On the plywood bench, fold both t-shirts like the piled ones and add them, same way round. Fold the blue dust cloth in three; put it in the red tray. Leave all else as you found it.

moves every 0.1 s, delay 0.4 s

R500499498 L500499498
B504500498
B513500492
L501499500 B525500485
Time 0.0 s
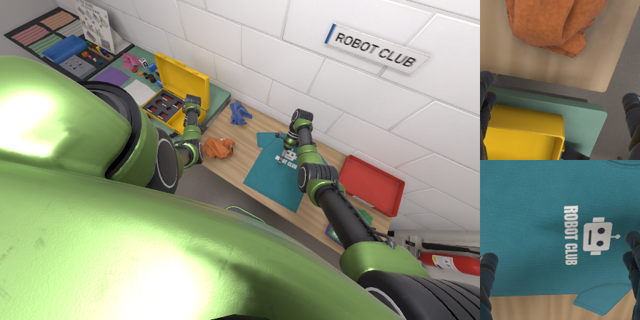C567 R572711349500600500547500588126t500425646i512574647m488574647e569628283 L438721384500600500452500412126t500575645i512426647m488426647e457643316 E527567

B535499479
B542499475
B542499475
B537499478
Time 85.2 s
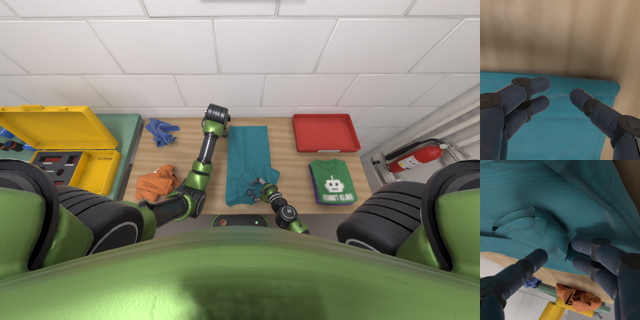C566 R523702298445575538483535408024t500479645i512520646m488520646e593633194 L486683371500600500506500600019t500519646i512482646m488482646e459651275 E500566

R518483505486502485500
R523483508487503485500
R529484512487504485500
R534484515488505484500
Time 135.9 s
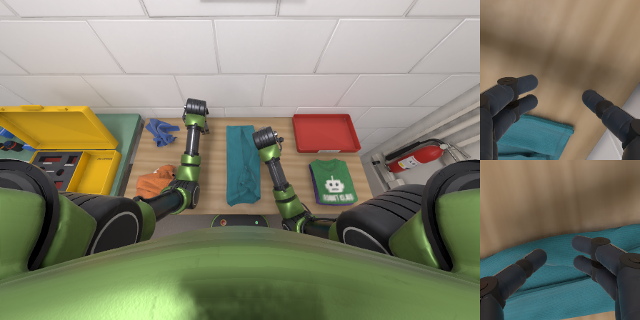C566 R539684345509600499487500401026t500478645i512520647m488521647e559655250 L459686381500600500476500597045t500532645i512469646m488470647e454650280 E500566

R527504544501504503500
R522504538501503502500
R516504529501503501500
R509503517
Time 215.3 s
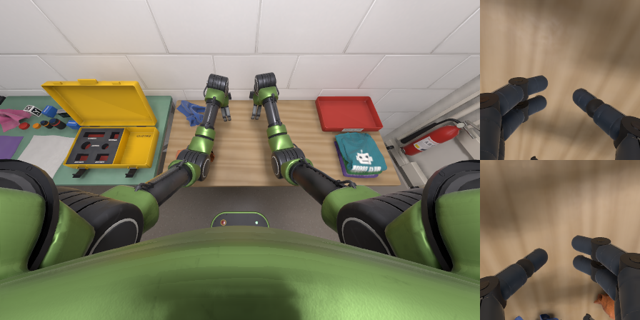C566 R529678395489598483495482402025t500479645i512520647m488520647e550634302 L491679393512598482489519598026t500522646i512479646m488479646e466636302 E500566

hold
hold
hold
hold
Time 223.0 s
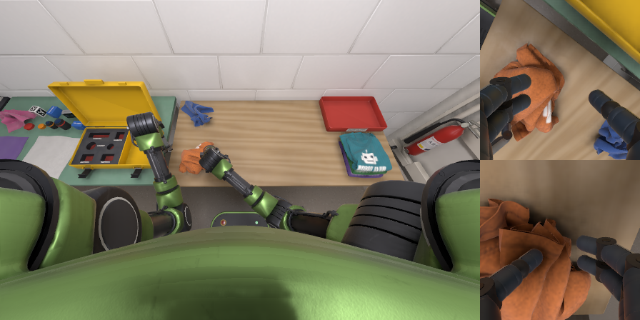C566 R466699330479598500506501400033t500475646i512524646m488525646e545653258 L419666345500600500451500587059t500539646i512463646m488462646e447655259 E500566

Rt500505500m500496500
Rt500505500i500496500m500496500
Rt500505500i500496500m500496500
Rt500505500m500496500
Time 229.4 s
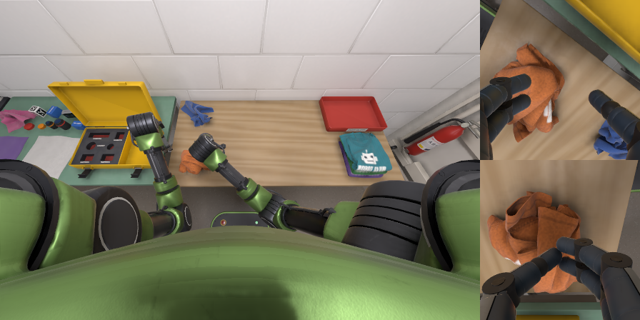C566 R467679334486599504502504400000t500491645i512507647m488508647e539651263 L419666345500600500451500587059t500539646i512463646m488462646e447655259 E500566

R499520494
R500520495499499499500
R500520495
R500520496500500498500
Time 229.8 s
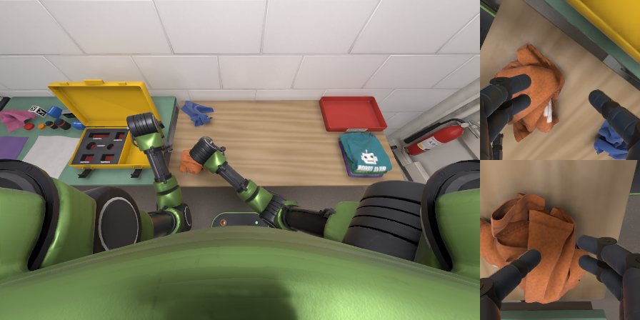C566 R466684332487599501504502400039t500471646i512527647m488527647e539652262 L419666345500600500451500587059t500539646i512463646m488462646e447655259 E500566

R499520497
R499520497500500498500
R499519498
R499519498500500498500
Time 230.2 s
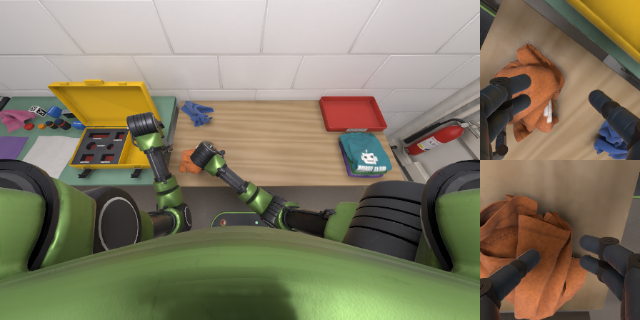C566 R466691331489599500506501400040t500471646i512528647m488528647e540652261 L419666345500600500451500587059t500539646i512463646m488462646e447655259 E500566

R500520498
R499517499
R500514499500500499500
Rt500500499
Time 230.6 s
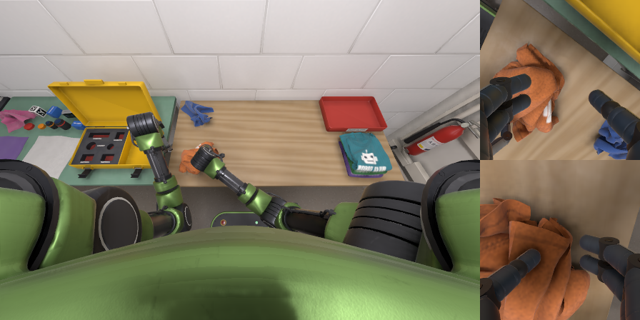C566 R465698330491600500506500400040t500471646i512528647m488528647e540652260 L419666345500600500451500587059t500539646i512463646m488462646e447655259 E500566

R501504499
hold
hold
hold
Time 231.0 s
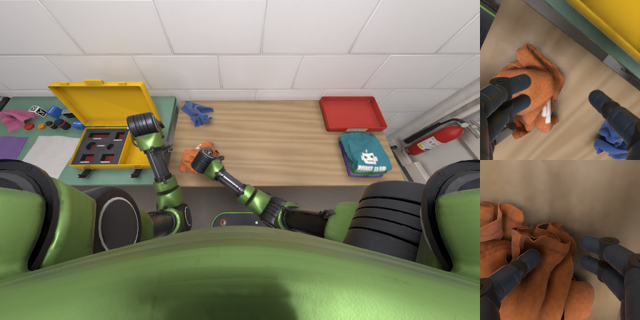C566 R465704330493600500506500400040t500471646i512528647m488528647e539652261 L419666345500600500451500587059t500539646i512463646m488462646e447655259 E500566

hold
Rt500500501
hold
Rt500503501i500495500m500496500
Rt500505500m500495500
Rt500505500i500495500m500495500
Rt500505500i500494500m500495500
Rt500505500i500495500m500495500
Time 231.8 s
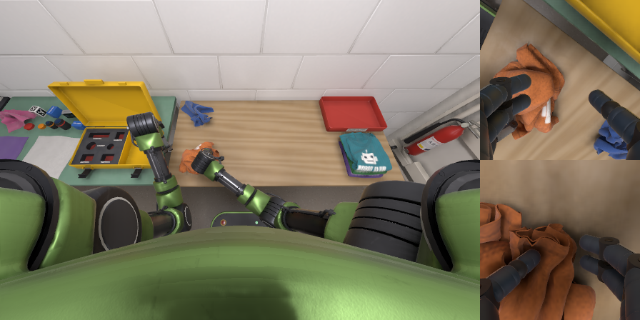C566 R465705330493600500506500400040t500471646i512528647m488528647e539652261 L419666345500600500451500587059t500539646i512463646m488462646e447655259 E500566

Rt500505500i500494500m500495500
Rt500505500i500494500m500495500
Rt500505500i500494500m500495500
Rt500505500i500494500m500495500
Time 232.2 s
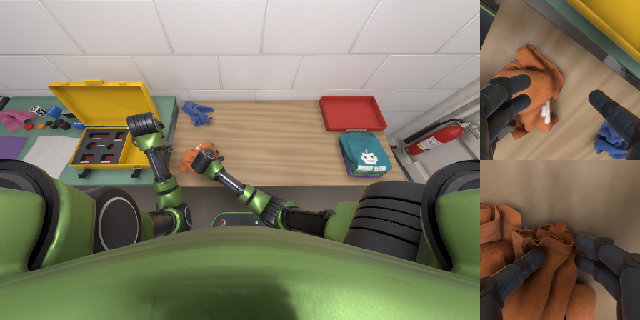C566 R465705330493600500506500400029t500476646i512522647m488522647e539652261 L419666345500600500451500587059t500539646i512463646m488462646e447655259 E500566

Rt500506500i500494500m500495500
Rt500506500i500494500m500495500
Rt500506500i500494500m500494500
Rt500507499i500493499m500494499
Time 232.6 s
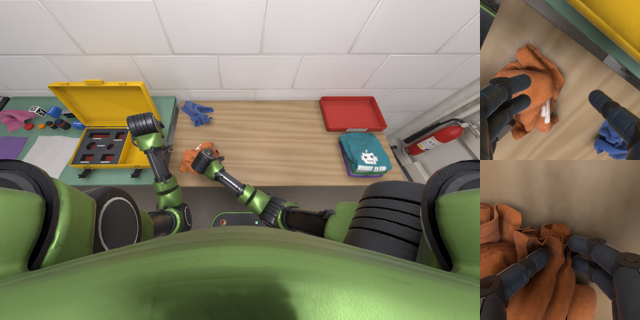C566 R465705330493600500506500400017t500482646i512515647m488516647e539652261 L419666345500600500451500587059t500539646i512463646m488462646e447655259 E500566

Rt500507499i500493499m500494499
Rt500502499i500493499m500494499
Rt500502499i500493499m500494500
Ri500493499m500493500
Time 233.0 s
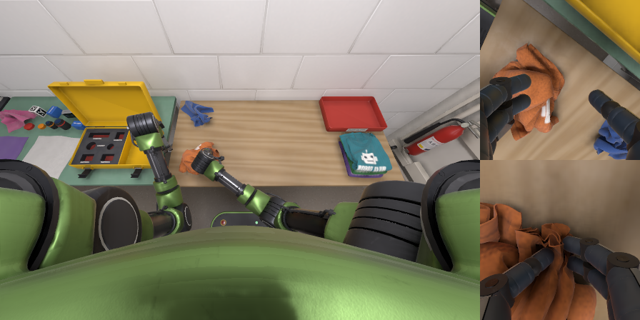C566 R465705330493600500506500400008t500486646i512510647m488512647e539652261 L419666345500600500451500587059t500539646i512463646m488462646e447655259 E500566

Rm500493499
Ri500496498
Rt500511496i500491496m500492496 L501499499
Rt500518492i500487493m500487493
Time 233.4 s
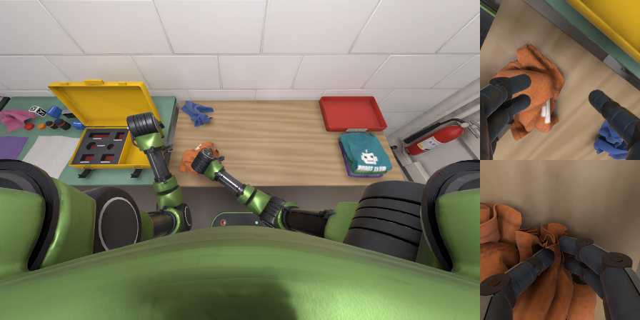C566 R465705330493600500506500400004t500486647i512506648m488509648e539652261 L419666345500600500451500587059t500539646i512463646m488462646e447655259 E500566

Rt500522490i500483492m500484492
Rt500521490i500484492
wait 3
R501495500
R501489501501500500500
R501481502
R502475503501501500500
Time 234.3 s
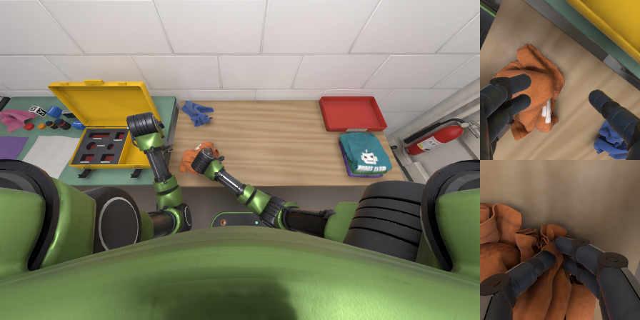C566 R465705330493600500506500400000t500489646i512503647m488506647e539652261 L419666345500600500451500587059t500539646i512463646m488462646e447655259 E500566

R502471503501501500500
R503470503501501500500
R503470503502501500500
R503470503
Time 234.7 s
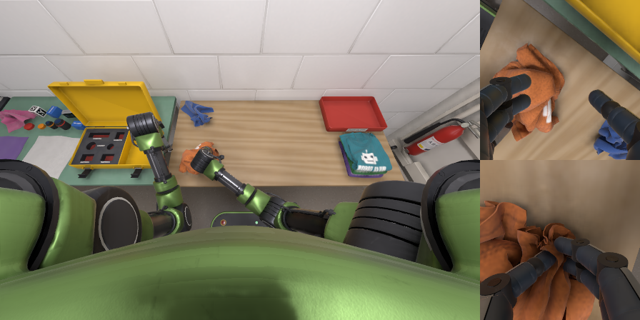C566 R465701330493600500506501400000t500489645i512503647m488506647e539652261 L419666345500600500451500587059t500539646i512463646m488462646e447655259 E500566

R502470504502502500500
R502471504
R502475503
R502481502
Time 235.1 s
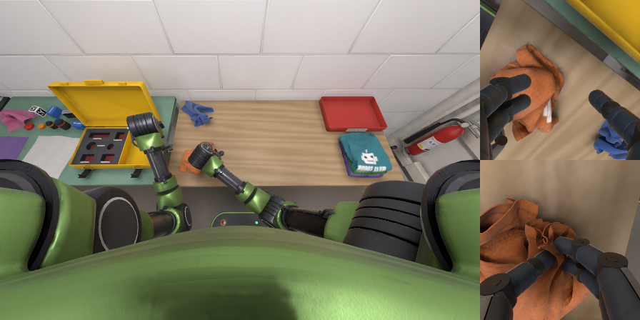C566 R466692332493600502504502400000t500489645i512503647m488506647e539651261 L419666345500600500451500587059t500539646i512463646m488462646e447655259 E500566

R502489500
hold
R501497499
hold
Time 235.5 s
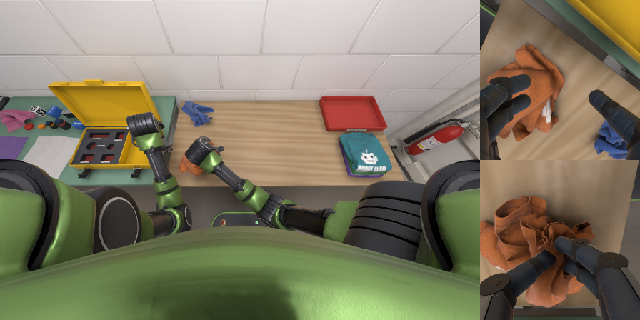C566 R466683333493600503503504400000t500489645i512503647m488506647e537651263 L419666345500600500451500587059t500539646i512463646m488462646e447655259 E500566

hold
hold
hold
hold
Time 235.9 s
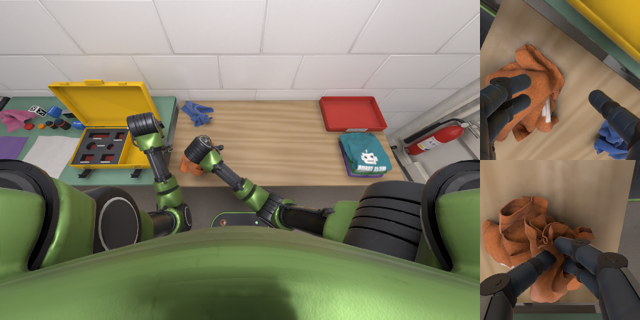C566 R466681333493600503503504400000t500489645i512503647m488506647e536651263 L419666345500600500451500587059t500539646i512463646m488462646e447655259 E500566

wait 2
R506491502501502501500 L501495499500500498500
R511481506502503501500 L501491500501501497500
R519468511504504501500 L500485501502501495500
R524458514505505502500 L500481502502501494500
R528453515506505502500 L500478502503501493500
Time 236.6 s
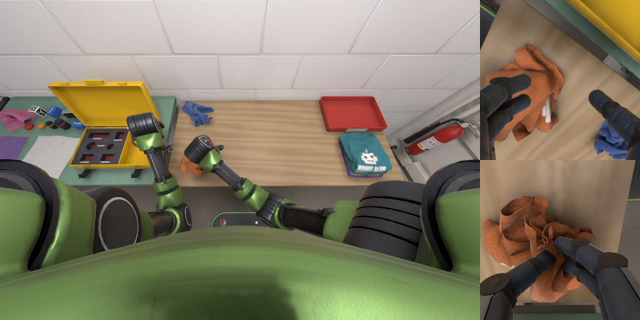C566 R466681333493600503503504400000t500489645i512503647m488506647e536651263 L419666345500600500451500587059t500539646i512463646m488462646e447655259 E500566

R529450516506505502500 L500476502503501493500
R529450515506505502500 L500476502503502493500
R528449515506505502500 L500475502504502492500
R528449514506504502500 L501475502504502492500
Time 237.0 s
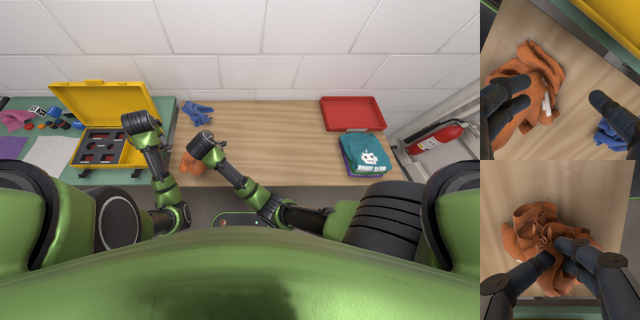C566 R471672336492599507499507400000t500489645i512503647m488506647e537651264 L419662346505600502452501588059t500539646i512463646m488462646e446655261 E500566

R528448514507503502500 L502474503504502492500
R529448513507503502500 L504473503504502492500
R529448512507503502500 L506473504504502492500
R529449512507503502500 L509472504505503491500
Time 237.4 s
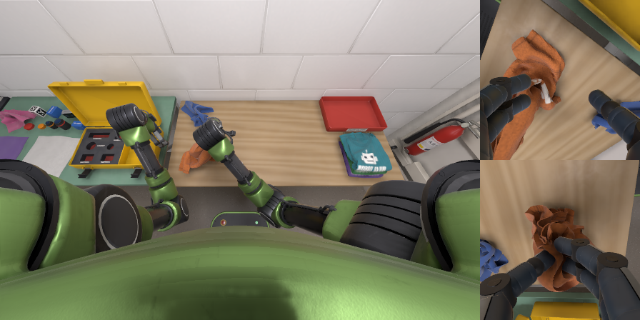C566 R480656342490598514493514401000t500489645i512503647m488506647e537650266 L419655347513599505453502589059t500539646i512463646m488462646e443654266 E500566

R529449512508503502500 L511472504505503491500
R529448512508502503500 L514471503505503491500
R529448511508502503500 L517470504505503491500
R528447510508502503500 L519470504506503491500
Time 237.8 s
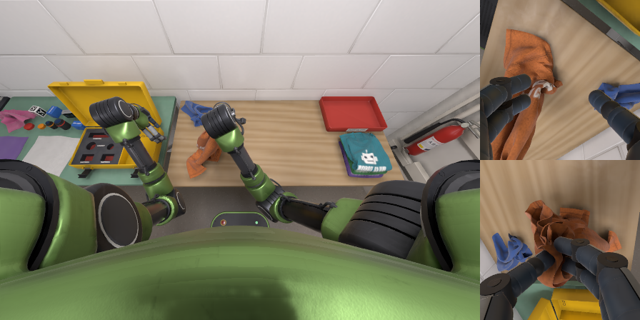C566 R489639346488597522489521403000t500489645i512503647m488506647e536648271 L420646348522597509456502590059t500539646i512463646m488462646e440652271 E500566

R527447510509502503500 L520470504506504491500
R526447510509502503500 L521470504506503491500
R525447509509502503500 L522469504506503490500
R525446509509502502500 L524469504505503489500
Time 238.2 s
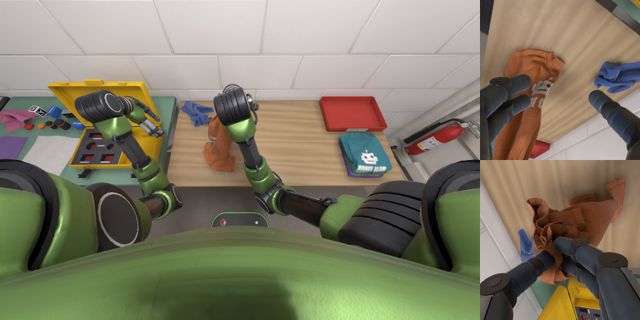C566 R498622351486594531486529405000t500489645i512502647m488506647e534646278 L425637350532594513459501591059t500539646i512463646m488462646e437650276 E500566

R524445508510502502500 L526469504505503489500
R522444508511503503500 L530468503505502488500
R521444507511503503500 L533468503506502488500
R520444506511503503500 L537467503505502487500
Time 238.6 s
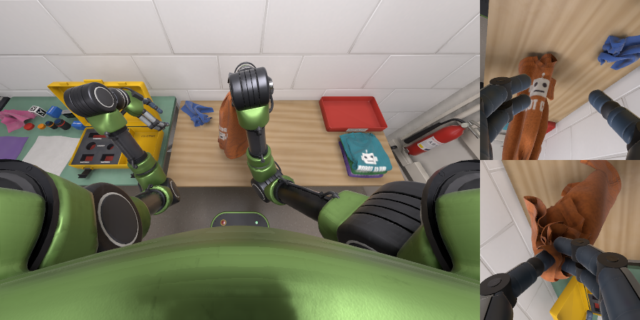C566 R508603355484590541482539410000t500489645i512502647m488506647e531638290 L432626352544588518462499593059t500539646i512463646m488462646e434648282 E500566

R519446506511502503500 L538468503505502487500
R516454504509502503500 L535472503504502489500
R513464503507501502500 L528479502503501491500
R508478501505501501500 L517487500
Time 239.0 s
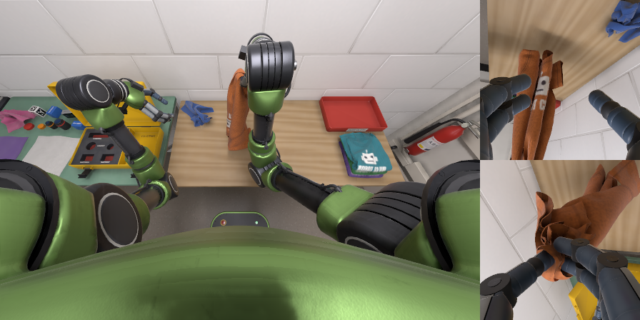C566 R514587358483584551479547414000t500489645i512502647m488506647e529632298 L441617353554581521464499593059t500539646i512463646m488462646e434646285 E500566

L509493499
L503497499501500499500
hold
L501499499
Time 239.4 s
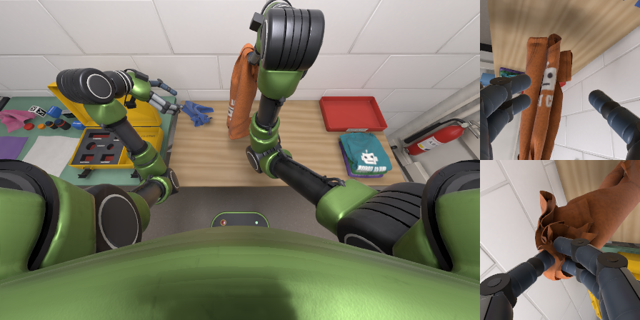C566 R519571360482578560476555420000t500489645i512502647m488505647e527623307 L452607354564573524466499594059t500539646i512463646m488462646e435644289 E500566

hold
hold
hold
R502499498 L502499498
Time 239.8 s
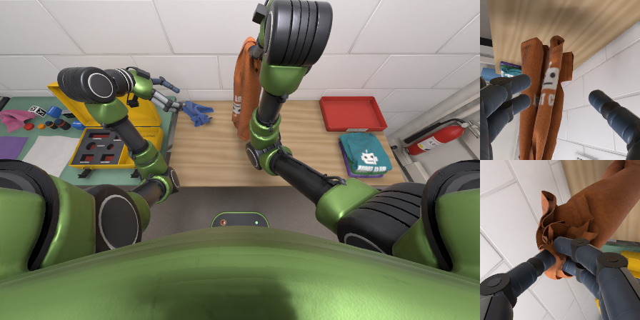C566 R520568360482576562475557422000t500489645i512502647m488505647e527622309 L454606354566571524466499594059t500539646i512463646m488462646e435644289 E500566

hold
hold
hold
hold
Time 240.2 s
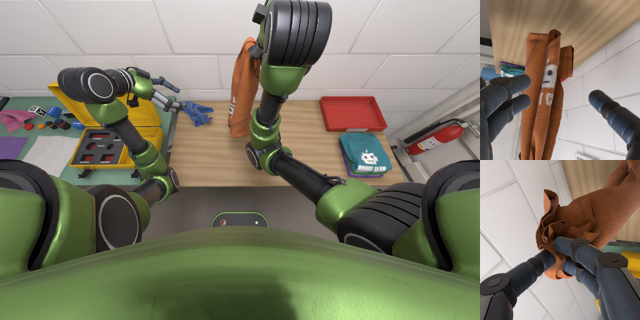C566 R520568360482576562475557422000t500489645i512502647m488505647e527622309 L454606354566571524466499594059t500539646i512463646m488462646e435644289 E500566

hold
hold
B500494500
B500482500
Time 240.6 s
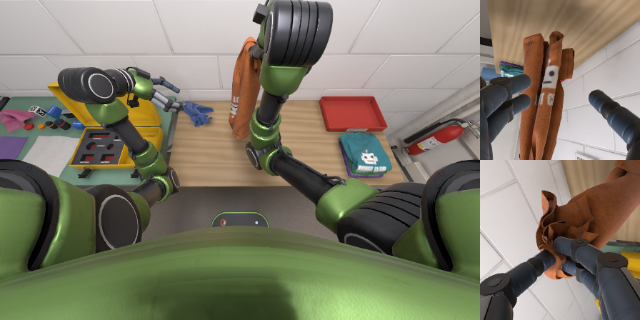C566 R520568360482576562475557422000t500489645i512502647m488505647e527622309 L454606354566571524466499594059t500539646i512463646m488462646e435644289 E500566

B500467500
R509500499 B500455500
B500445500
B500439500
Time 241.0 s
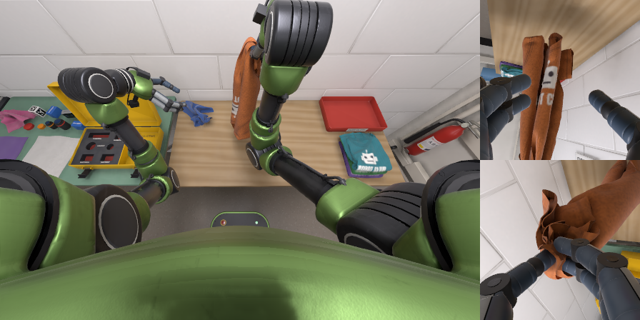C566 R520568360482577562475557422000t500489645i512502647m488505647e528622309 L454606354567571524466499594059t500539646i512463646m488462646e436644289 E500566

B500438499
B500441499
B500448500
B500459500
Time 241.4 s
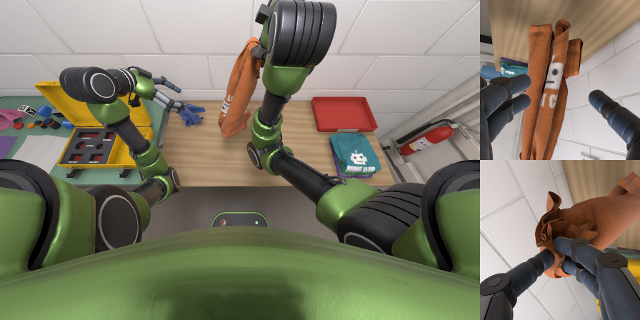C566 R521568360482576562475557422000t500489645i512502647m488505647e529622309 L456606354566571524466499594059t500539646i512463646m488462646e437644289 E500566

B500472500
B500486500
hold
hold
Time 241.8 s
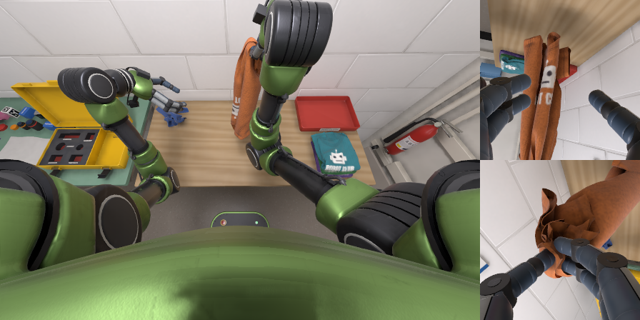C566 R520569360481576562475557422000t500489645i512502647m488505647e526622309 L454606354566571524466499594059t500539646i512463646m488462646e434644289 E500566

hold
hold
hold
hold
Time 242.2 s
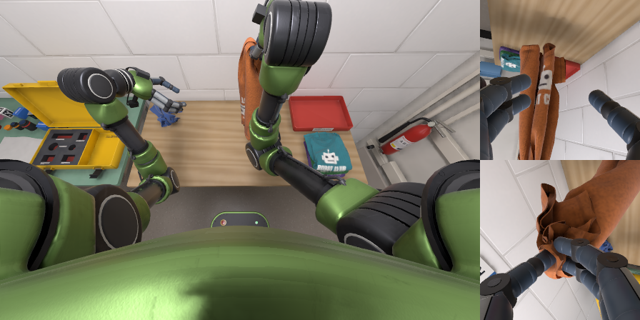C566 R519569360481576562475557422000t500489645i512502647m488505647e525622309 L453606354566571524466499594059t500539646i512463646m488462646e433644289 E500566

hold
hold
E500497
E500482
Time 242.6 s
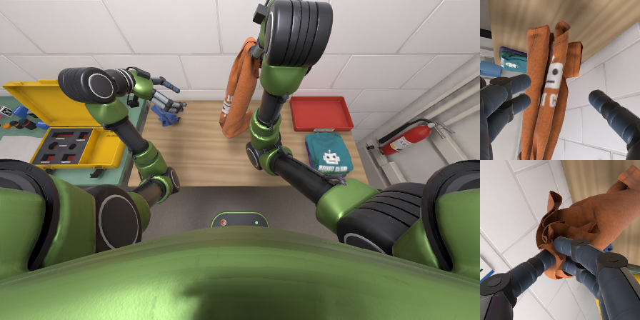C566 R520569360482576562475557422000t500489645i512502647m488505647e528622309 L454606354566571524466499594059t500539646i512463646m488462646e436644289 E500566

E500457
E500435
E500430
E500448
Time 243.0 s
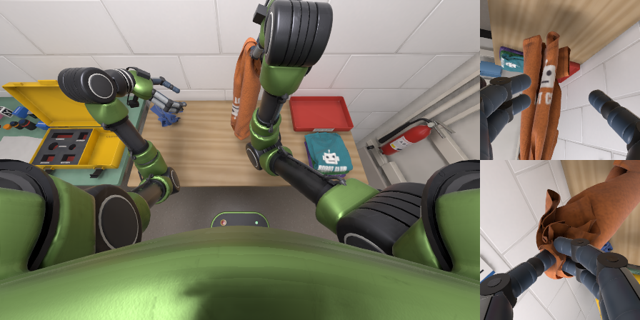C566 R520569360482576562475557422000t500489645i512502647m488505647e527622308 L454606354566571524466499594059t500539646i512463646m488462646e436644289 E500566

hold
hold
hold
hold
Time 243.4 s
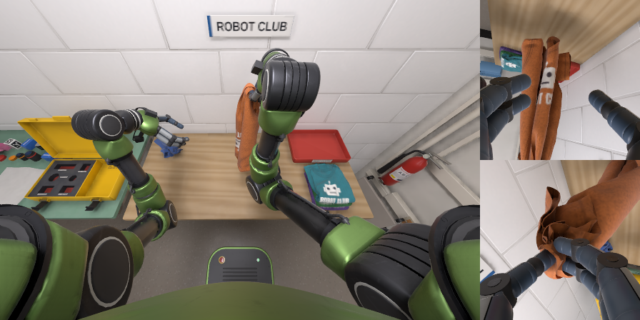C552 R520573357482576562475557422000t500489645i512502647m488505647e527626305 L454610351566571525466499594059t500539646i512463646m488462646e435649285 E500552

hold
hold
hold
hold
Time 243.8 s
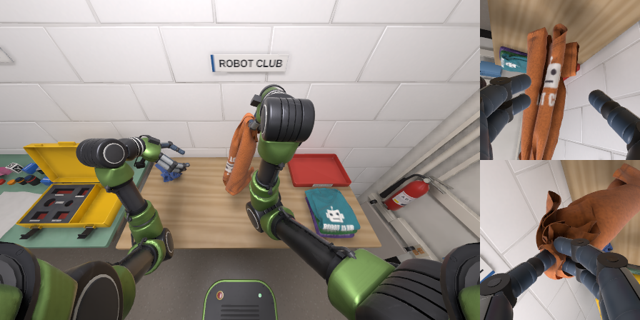C548 R520574356482576562475557422000t500489645i512502647m488505647e527627304 L454611350566571525466499594059t500539646i512463646m488462646e435650285 E500548

hold
hold
hold
hold
